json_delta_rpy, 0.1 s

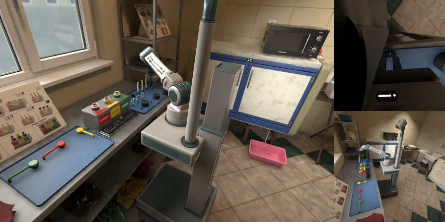R 563 -449 819, 1 -7 -100, -100 -5 0, 16. Base. Camera -289 776 1483, 41 -74 -52, -86 -51 5

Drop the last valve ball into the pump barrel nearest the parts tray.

{"arm": {"position": {"x": 0.3, "y": 0.0, "z": 13.6}, "grip": 0.00}}
